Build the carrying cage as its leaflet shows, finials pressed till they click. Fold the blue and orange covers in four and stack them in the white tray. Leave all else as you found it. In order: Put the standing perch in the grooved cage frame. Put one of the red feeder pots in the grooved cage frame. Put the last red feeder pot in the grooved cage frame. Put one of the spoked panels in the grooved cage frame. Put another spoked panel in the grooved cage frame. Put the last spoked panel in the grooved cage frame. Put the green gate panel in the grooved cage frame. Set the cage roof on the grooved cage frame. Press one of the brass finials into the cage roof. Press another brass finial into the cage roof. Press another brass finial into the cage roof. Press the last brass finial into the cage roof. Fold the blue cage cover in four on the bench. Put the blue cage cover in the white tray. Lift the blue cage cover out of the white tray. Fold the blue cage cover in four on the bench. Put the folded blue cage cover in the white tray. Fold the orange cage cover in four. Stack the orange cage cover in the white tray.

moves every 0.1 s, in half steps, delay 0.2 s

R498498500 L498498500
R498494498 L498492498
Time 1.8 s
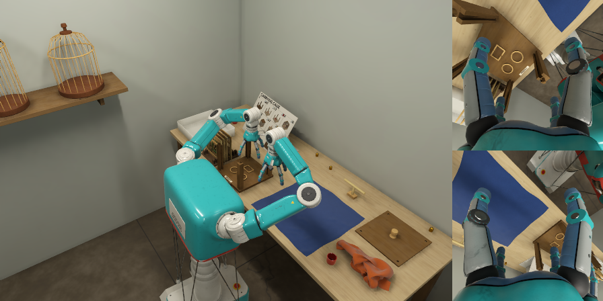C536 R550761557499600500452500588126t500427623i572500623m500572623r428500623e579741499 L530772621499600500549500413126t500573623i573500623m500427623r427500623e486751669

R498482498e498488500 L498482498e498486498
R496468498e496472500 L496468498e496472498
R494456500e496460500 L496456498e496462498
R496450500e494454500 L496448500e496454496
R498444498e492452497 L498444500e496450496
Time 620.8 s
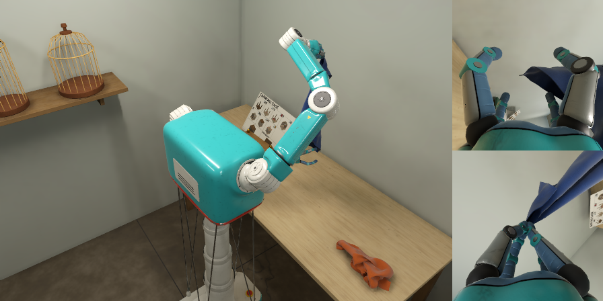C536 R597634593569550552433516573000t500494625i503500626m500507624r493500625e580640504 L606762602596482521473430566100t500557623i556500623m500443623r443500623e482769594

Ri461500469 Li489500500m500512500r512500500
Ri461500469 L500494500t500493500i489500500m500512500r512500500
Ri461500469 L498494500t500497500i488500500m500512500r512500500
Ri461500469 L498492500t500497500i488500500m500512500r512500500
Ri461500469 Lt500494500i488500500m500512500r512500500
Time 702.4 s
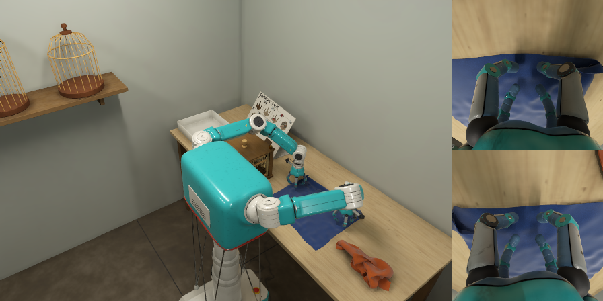C536 R641832545500600500403500522042t500472623i528500623m500528623r472500623e615736492 L595832619500600500522500597042t500528623i527500623m500472623r472500623e535740635

hold
L498494500
hold
hold
R498498500
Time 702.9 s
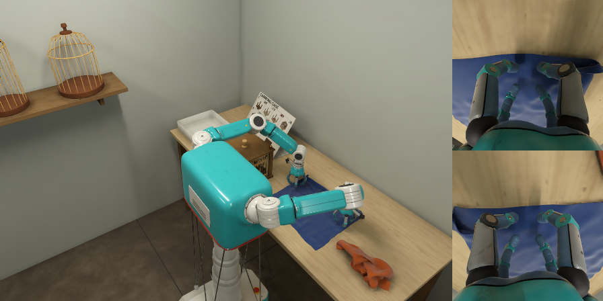C536 R641832545500600500403500523042t500472623i528500623m500528623r472500623e615736492 L595831619500600500522500597042t500528623i527500623m500472623r472500623e535739635

hold
R498500500 L498500498
R500504500 L498506498
R500508498 L500508500
R498508500 L500508500
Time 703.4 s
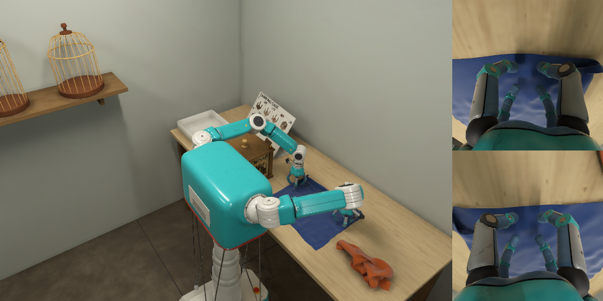C536 R641833546500600500403500523042t500472623i528500623m500528623r472500623e615736492 L595832619500600500522500598042t500528623i527500623m500472623r472500623e535740635

R498506500 L498506500
hold
hold
hold
R498500498 L500500498
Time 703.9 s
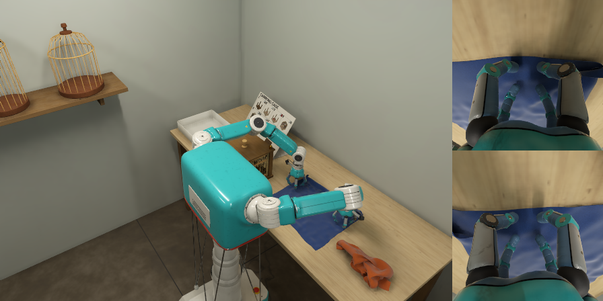C536 R641834546500600500403500523042t500472623i528500623m500528623r472500623e615738492 L595834619500600500522500597042t500528623i527500623m500472623r472500623e535741635

R498506498 L498506498
R498510500 L498510498
R498512500 L498512500
R500510500 L498510500
R500506500 L498508500
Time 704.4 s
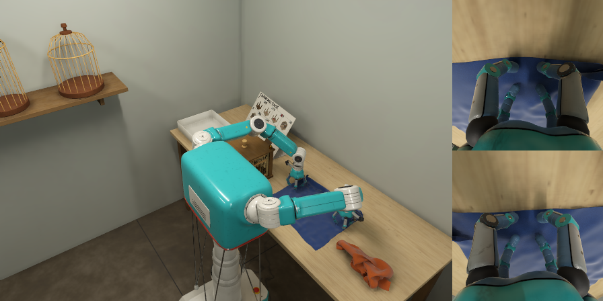C536 R641837546500600500403500522042t500472623i528500623m500528623r472500623e615739493 L595836619500600500522500598042t500528623i527500623m500472623r472500623e535743634

R500506500
L498506500
L498504500i501500501
hold
R498504498500500500500i500500501
hold
hold
Ri501500501
R500504500 Lt500499501
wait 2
Rt500505500i496500501m500495500r505500500 Lt500494500i496500500m500505500r504500500
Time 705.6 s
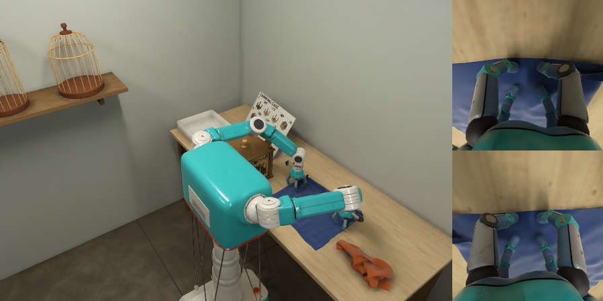C536 R641837546500600500403500522042t500472623i528500623m500528623r472500623e615740493 L595836619500600500522500598042t500527624i527500623m500472623r472500623e535743634

R498504500 L500504498i495500500
Rt500505500i496500500r505500500 Lt500494500m500506500r504500500
Rt500505500i495500500m500495500r505500500 Lt500494500i495500500m500506500r504500500
Rt500505500i495500500m500495500r505500500 Lt500495500i495500500m500505500r504500500
Rt500505500m500495500r506500500 Lt500494500i495500500m500506500r504500500
Rt500505500i496500501m500495500r506500500 Lt500495500i495500500m500506500r505500500
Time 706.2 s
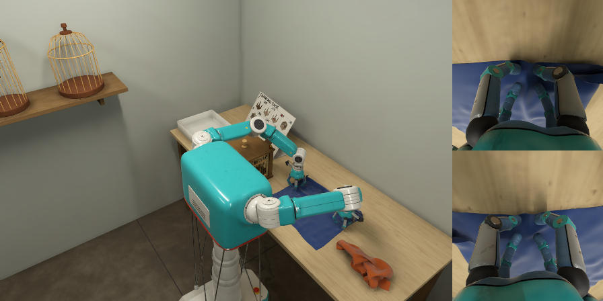C536 R641837546500600500403500522027t500480623i521500623m500521623r479500624e615740493 L595836619500600500522500598025t500518623i521500623m500479623r478500623e535743634

Rt500505500i496500500m500495500r506500499 Lt500495500i495500500m500506500r505500500
Rt500505500i495500500m500495500r507500499 L498504500t500495500i495500500m500506499r505500500
Rt500505500i495500500m500494500r506500499 Lt500495500i495500500m500507499r505500500
Rt500505500i495500500m500494500r505500500 Lt500495500i495500500r505500500
Rt500505500i495500500m500494500r505500500 Lt500495500i495500500m500506500r505500500
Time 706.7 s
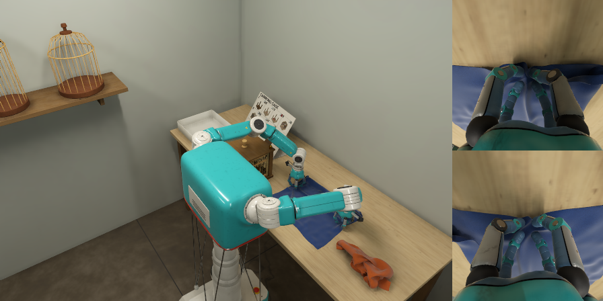C536 R641837546500600500403500522017t500487623i517500623m500517624r486500623e615740493 L595836619500600500522500597013t500511623i515500623m500484624r484500623e535743634

Rt500505500i495500500m500499499r505500500 Lt500495500i494500500m500501499r505500500
Rt500505500i495500500r506500500 L498504502t500495500i494500500r506500500
Rt500506499i494500499r506500499 Lt500494499i497500499r506500499
R500504496t500502499i494500500r507500499 Lt500498499i499500499r507500499
Rt500501499i493500499r503500499 Lr508500498
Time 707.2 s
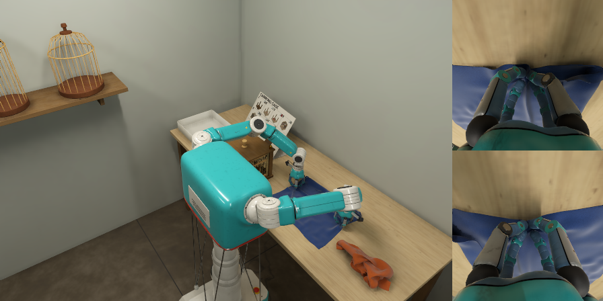C536 R641837546500600501403500522010t500492624i512500624m500515623r490500625e615740493 L595835619501600500522500598007t500506625i513500625m500486623r488500625e535743634

Rt500503499i497500499m500499500r504500498 L498504500t500489494i485500493m500511495r515500492
Rt500512494i486500492m500487494r516500491 Lt500481488i473500484m500523487r525500483
Rt500520487i476500482m500476485r527500481 Lt500475482i466500474m500529478r533500473
R500504498t500525482i469500474m500470478r534500472 Lm500524481
Ri470500476m500472479r532500474 Li467500475m500522483r532500474
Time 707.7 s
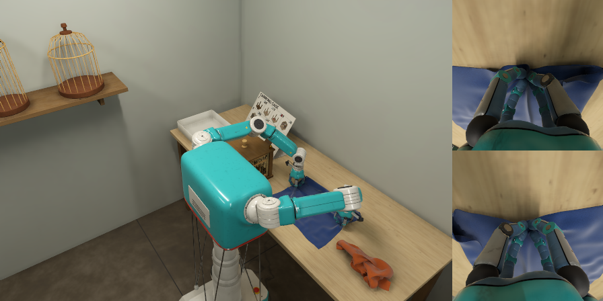C536 R641837546500600501403500522006t500493624i508500623m500512622r491500624e615740493 L595836619501600500522500598000t500505624i511500624m500494620r490500624e535743634

R498504496t500523484i472500477
R498504496 L498504500
R498504498m500473480 L498504498
hold
R496506498 L498504498
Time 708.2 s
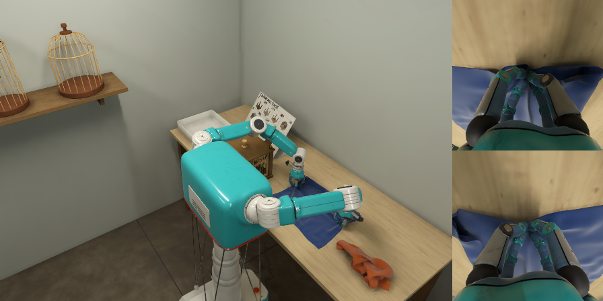C536 R641837546500600501403500522005t500494623i507500622m500512622r493500623e615740494 L595836619501600500522500598000t500505624i511500623m500494620r490500624e535743634

R496506498
R496504500 L500504496
hold
R496506500
L498504496
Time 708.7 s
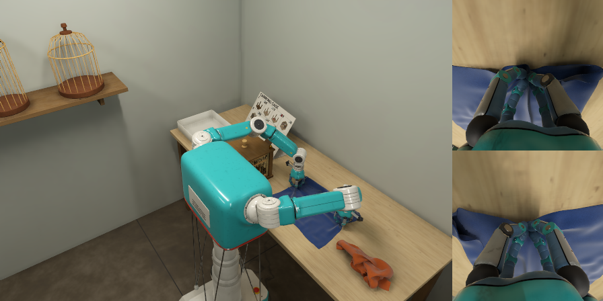C536 R641837547500600500403500522005t500494623i507500622m500512622r493500623e614740494 L596836618500600500522500598000t500505624i511500623m500494620r490500624e536743633

R496504500 L500504496
R496504502 L500504496
hold
hold
R496506500
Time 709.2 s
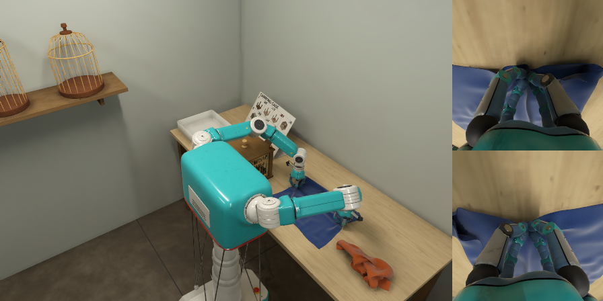C536 R640837547500600500403500523005t500494623i507500622m500512622r493500623e614740494 L596836618500600500522500598000t500505624i511500623m500494619r490500624e536743633

hold
R496504500
hold
hold
R496500500 L498500496
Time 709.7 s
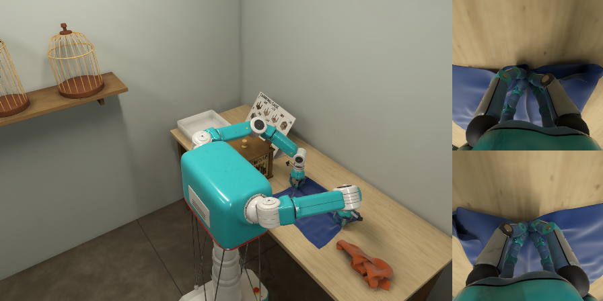C536 R640837547500600500403500522005t500494623i507500622m500512622r493500623e614740494 L596836618500600500522500598000t500505624i511500623m500494619r490500624e536743633

R496494498 L498492496
R498480498 L498480498
R500466498 L500466500
R498452500m500474481 L498452500
R500442496 L498444500
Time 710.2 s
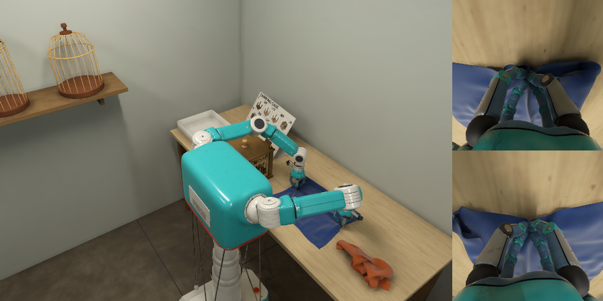C536 R640833547500600500403500522002t500494623i507500622m500510621r493500623e614737493 L596831618500600500522500597000t500505624i511500623m500494619r490500624e535741634

R498434498 L498436500
R498430498 L498430502
R498428498 L496428502
R498428498 L496428502
R498428500 L498428504
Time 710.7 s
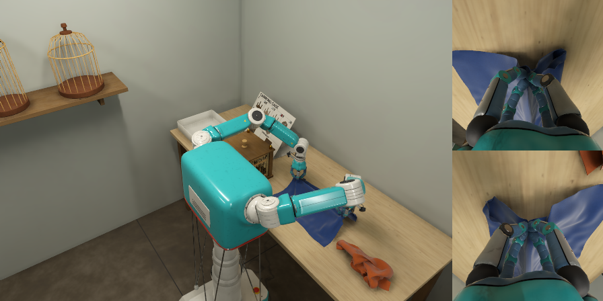C536 R640817547500600500403500522002t500494623i507500622m500510621r493500623e614727489 L596816618500600500522500597000t500505624i511500623m500494619r490500624e533729636

R496428502502500498500 L498428504502500498500
R498428502 L496428506
R496428504500500498500 L494430506
R498428506500500498500 L496428508500500498500
R498430506502500498500 L497428510
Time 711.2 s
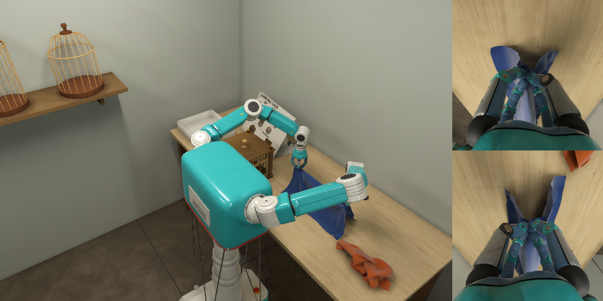C536 R640799548501600501403501523002t500494623i507500622m500510621r493500623e612717485 L595797619501600501522499598000t500505624i511500623m500494619r490500624e529718638

R496434506502500496500 L495434510502502498500
R496438506 L496440508502500498500
R496448506 L496448506502500498500
R498460504e492482503 L498460506
R500474502e492484503 L498474504500500498500
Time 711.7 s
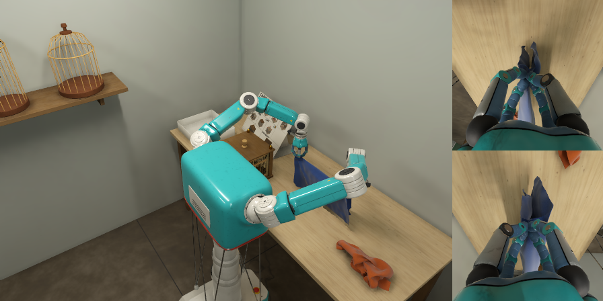C536 R640782550503600502403503523002t500494623i507500622m500510621r493500623e609709484 L595781622503600502522497597000t500505624i511500623m500494619r490500624e524709639

R498482502502500498500 L498482504
hold
hold
hold
hold
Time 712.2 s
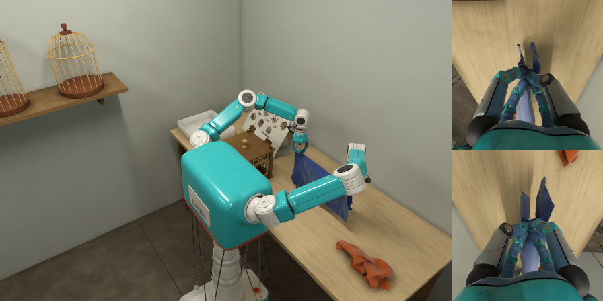C536 R640779550504600503403503523002t500494623i507500622m500510621r493500623e608707484 L595777622504600502522497597000t500505624i511500623m500494619r490500624e523707639

hold
hold
hold
hold
hold
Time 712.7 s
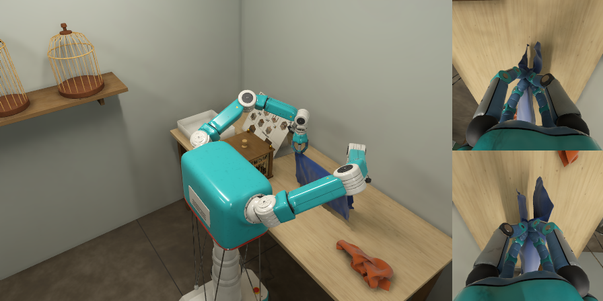C536 R640779550504600503403503523002t500494623i507500622m500510621r493500623e608707484 L595777622504600502522497597000t500505624i511500623m500494619r490500624e523708639

hold
hold
hold
hold
hold
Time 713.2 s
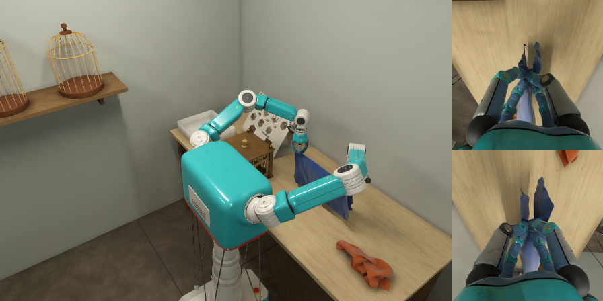C536 R640779550504600503403503523002t500494623i507500622m500510621r493500623e608707484 L595777622504600502522497597000t500505624i511500623m500494619r490500624e523708639

hold
hold
hold
hold
hold
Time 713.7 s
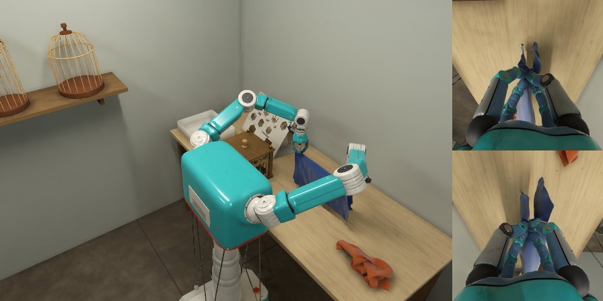C536 R640779550504600503403503523002t500494623i507500622m500510621r493500623e608707484 L595777622504600502522497597000t500505624i511500623m500494619r490500624e523708639

hold
hold
hold
hold
hold
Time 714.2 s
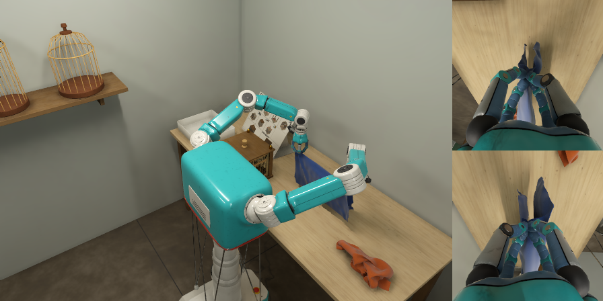C536 R640779550504600503403503523002t500494623i507500622m500510621r493500623e608707484 L595777622504600502522497597000t500505624i511500623m500494619r490500624e523708639

hold
hold
hold
hold
hold
